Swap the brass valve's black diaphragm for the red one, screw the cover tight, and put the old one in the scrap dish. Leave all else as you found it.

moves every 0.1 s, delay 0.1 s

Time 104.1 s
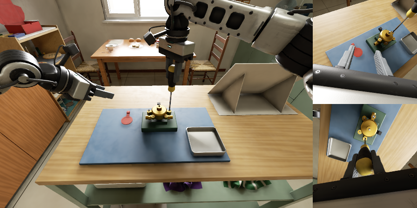C541 R513560352500600500424500565029e570520309 L456568341548567557576500435048e379536259 E494540

R500503501500440500500
R500503501499440500500
R500503501500444500500
R500503500500465500500
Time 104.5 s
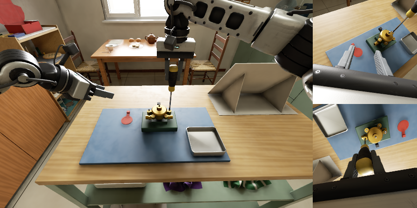C541 R513560352500600500400500494029e569521309 L456568341548567557576500435048e379536259 E494540

R500503500500487500500
hold
hold
hold
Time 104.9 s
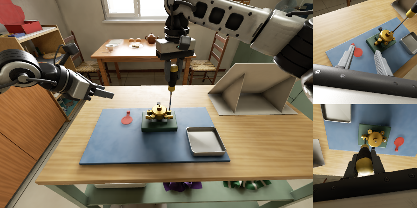C541 R513560352500600500407500464029e569521309 L456568341548567557576500435048e379536259 E494540

R500500500
R500496500500503500500
R500496500500524500500
R500498500500546501500
R500499500500556501500
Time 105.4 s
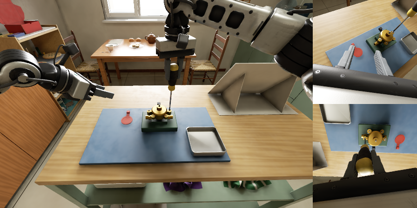C541 R513559351500600500402500479029e569520309 L456568341548567556576500435048e379536259 E494540

R500499500500558500500
R500500500499558500500
R500500500500558500500e500495499
R500500500500559500500
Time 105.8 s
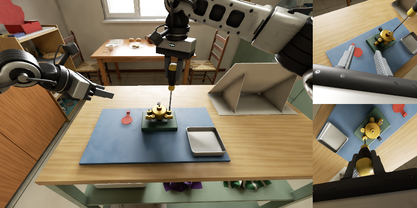C541 R513559351500600500420500560029e569520309 L456568341548567557576500435048e379536259 E494540

R500499500500559500500
R500500500500558500500
R500500500500558500500
R500500500500558500500
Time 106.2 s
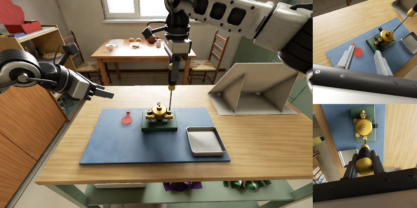C541 R513559351500600500506500600029e569518308 L456568341548567556576500435048e379536259 E494540

R500499501500559500500
R500499501500559500500
R500500500500558500500e501493498
R500500500500558500500
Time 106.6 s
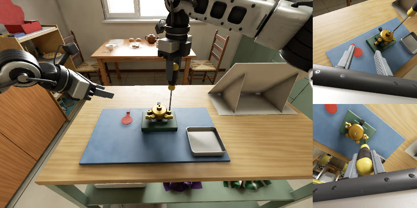C541 R513559352500600500581500559029e569516308 L456568341548567557576500435048e379536259 E494540

R500499500500558500500
R500500500500559500500
R500500500500559500500
R500500500500558500500
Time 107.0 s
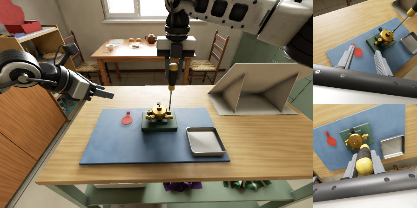C541 R513559352500600500599500486029e569515307 L456568341548567556576500435048e379536259 E494540

R500500499500558500500
R500500499500559500500
R501500500500555500500
R500503500499534500500
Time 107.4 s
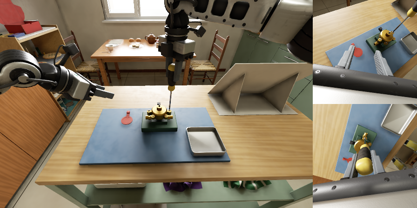C541 R513559352500600501544501410029e570513307 L456568341548567556576500435048e379536259 E494540

R500506500499508500500
R500505500500478500500
R500503500500454500500
R500503500500443500500
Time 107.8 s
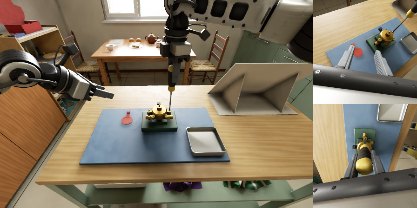C541 R513560352500600500547500412029e569514307 L456568341548567557576500435048e379536259 E494540

R500503500500440500500
R500503500500440500500e501504501
R500503501500441500500
R500503501500441500500
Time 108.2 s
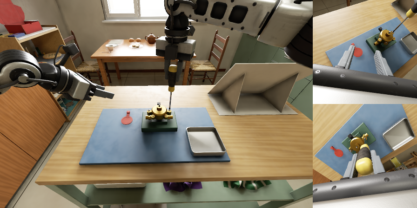C541 R513560352500600501595500469029e570515307 L456568341548567557576500435048e379536259 E494540

R500503500500440500500
R500503500500440500500
R500503500500441500500
R500503500500441500500
